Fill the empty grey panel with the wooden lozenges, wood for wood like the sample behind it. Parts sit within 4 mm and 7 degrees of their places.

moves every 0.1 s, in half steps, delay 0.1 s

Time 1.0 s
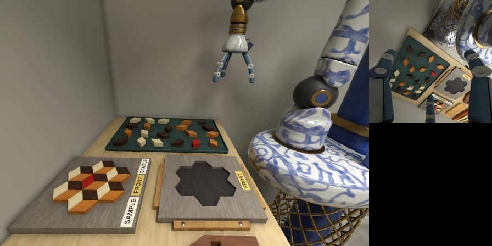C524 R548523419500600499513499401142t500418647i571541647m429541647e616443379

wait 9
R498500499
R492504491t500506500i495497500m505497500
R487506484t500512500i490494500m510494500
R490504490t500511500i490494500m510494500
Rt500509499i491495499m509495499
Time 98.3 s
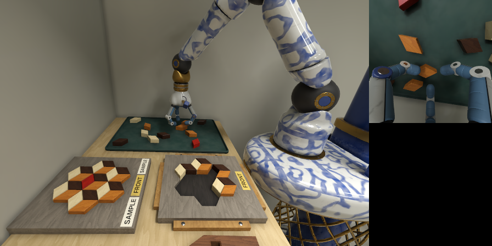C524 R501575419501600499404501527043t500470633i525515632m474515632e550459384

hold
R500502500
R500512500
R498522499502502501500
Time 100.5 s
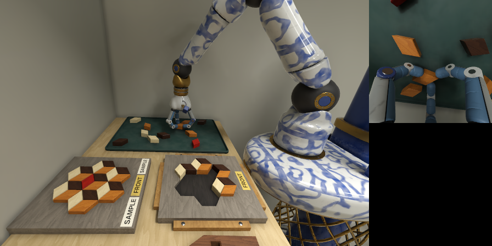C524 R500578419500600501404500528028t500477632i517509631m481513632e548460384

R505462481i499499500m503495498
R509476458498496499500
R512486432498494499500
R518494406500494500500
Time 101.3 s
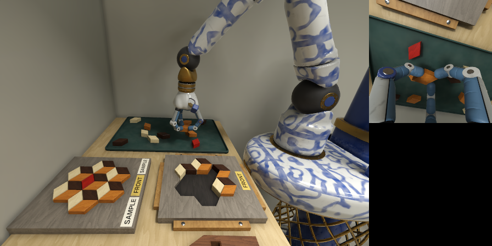C524 R506569391499600501402499521026t500477633i515508630m481513633e562450372

R523498380498492499500
R523500380498492499500
R523500380498492499500
R523500380497492500500
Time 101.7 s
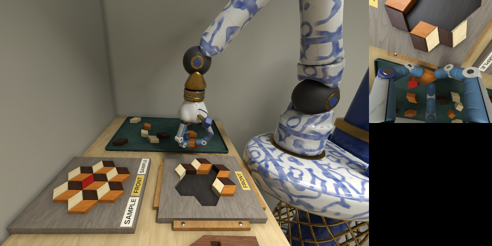C524 R511569365500600501401500515026t500477633i515508630m481513633e568448364

R523500380497492500500
R523502380498492499500t500504498m503494497
R521508386498492499500
R519512397497492500500
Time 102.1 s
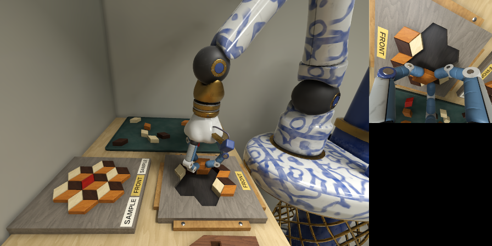C524 R517570335500600501400500508026t500477633i515508630m481512633e570449354

R516510420497494500500
R511508449
R505506475500498500500
R500502490
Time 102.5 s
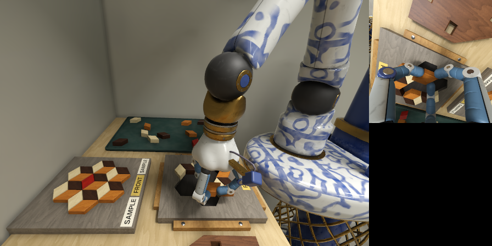C524 R520572321500600501400500505026t500477633i515508630m480512633e569451349

R500500497497500500500
R500500500497500500500
hold
R500504503500498500500
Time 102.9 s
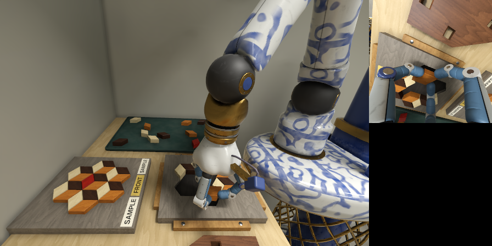C524 R520572319500600500400500504026t500477633i515508630m480512633e569451348

R502514504497494500500
R502520504
R502520504498498499500
R503518503
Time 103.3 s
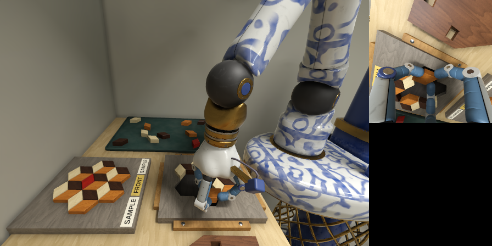C524 R521575320500600499400500502026t500477633i515508630m480512633e568452348

R502514501
R500510500
R500506500
R500504500
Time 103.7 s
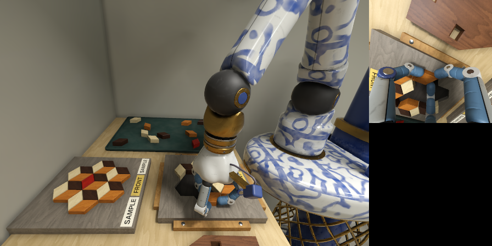C524 R521578320500600499400501501026t500477633i515508630m480512633e565453347

hold
hold
Rt500503499m502496498
Rt500501500m501498500
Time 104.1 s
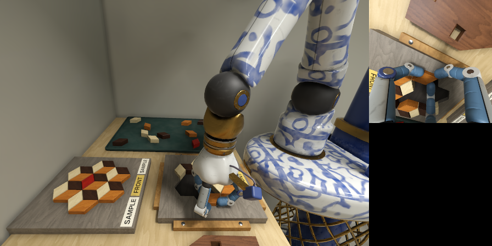C524 R521579320500600499400500501026t500477633i515508630m480512632e565453347

Rt500499500m499500500
Rt500498500i501501500m499501500
Ri502501500m498501500
Rt500497500i503502500m497502500
Rt500495500i508504501m495503500
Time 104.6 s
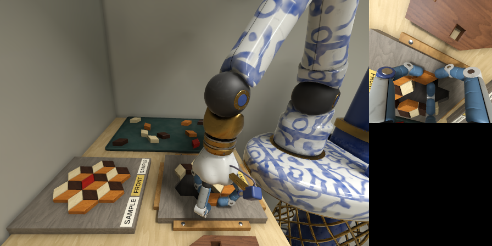C524 R521579320500600499400500501030t500475633i517509630m479513633e565453347

Ri508505502m496502500
hold
Rm499500500
R500498500i502501501
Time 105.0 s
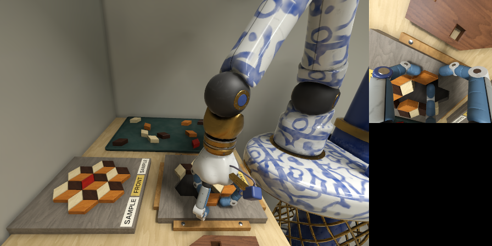C524 R521579320500600499400500501042t500470633i524514632m475515633e565453347

R500486500
R497472503
R489464517502498501500
R478464536502494501500
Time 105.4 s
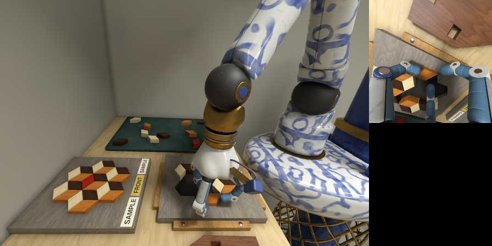C524 R520574322500600499400500501043t500470633i525514633m475515633e568451349

R459476562503492500500
R445490587503488500500
R433496601503486500500i500501500e471508523
R430498608506486499500
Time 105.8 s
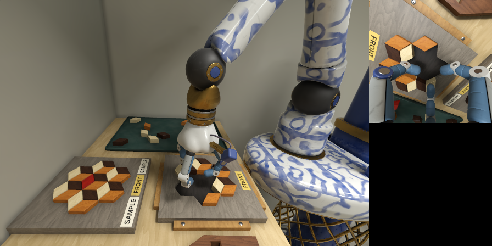C524 R511570336500600500400500493043t500470633i525514633m475515633e566451354

R429500612506484499500
R426500613504484501500
R427500611504486501500
R429500612504486501500
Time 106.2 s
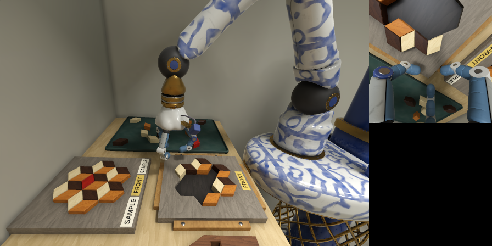C524 R495570360500600502402501482043t500470633i525515633m475515633e557454361

R429500612504484501500
R430500611504484501500
R429500610506486499500
R427500611506486499500
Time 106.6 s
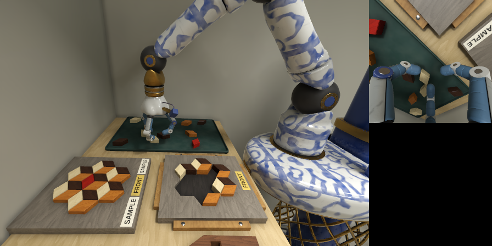C524 R477570388501600505405503469043t500470633i525515633m475515633e543463373

R427500611504484501500
R429500610504484501500
R429506610504484501500
R427510608504486501500
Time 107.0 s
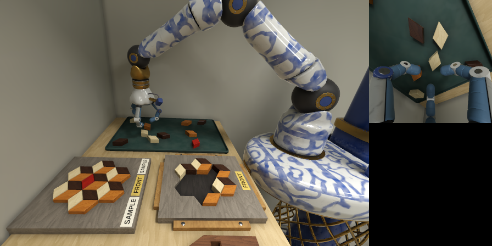C524 R463570410501600508409504459043t500470633i525515633m475515633e534472382

R435516599504488501500
R443520583504488501500
R459518557502492501500
R475514534502496501500
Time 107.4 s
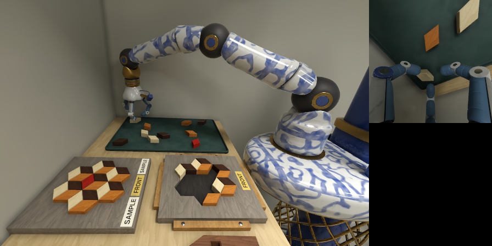C524 R450574430501600510413506451043t500470633i525515633m475515633e524493395

R489506514
R496502502
hold
hold
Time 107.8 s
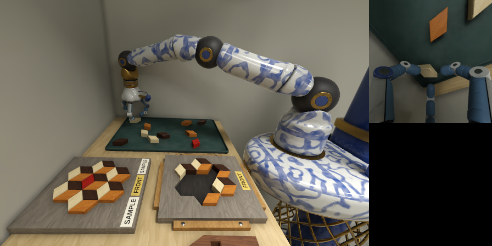C524 R447575433501599510414506450043t500470633i525515633m475515633e522501398

hold
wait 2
R498498499
hold
hold
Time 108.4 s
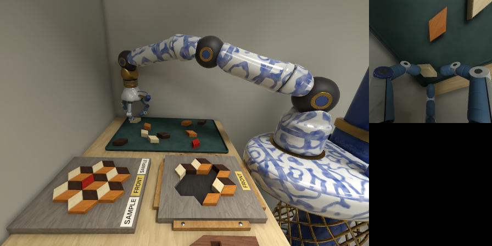C524 R447575433500599510414506450043t500470633i525515633m475515633e522501398

hold
R500512500499498502500
R499524502
R499526502
R500522500
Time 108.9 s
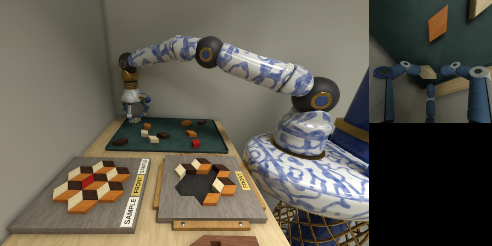C524 R447578433500600510414505449043t500470633i525515633m475515633e522502398

hold
R500504500
hold
hold
